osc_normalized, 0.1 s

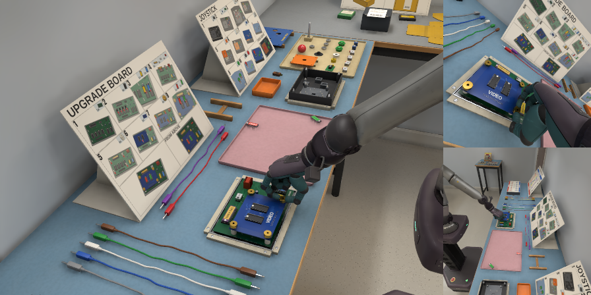R 444 140 31, -1 0 -100, 99 -11 -1, 3, tips 17 33 106, 19 59 108, 7 45 63, -10 43 56, -22 41 51. Base. Camera 276 859 693, 33 -75 -57, -92 -39 -3

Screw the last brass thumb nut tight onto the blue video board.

[-0.002, -0.001, 0.006, 0.005, -0.001, -0.273, 0.99, 0.000, 0.000, 0.000, 0.000, 0.000, 0.000, 0.000, 0.000, 0.000, 0.000, 0.000, 0.000, 0.000, 0.000, 0.000, 0.000, 0.000, 0.000]
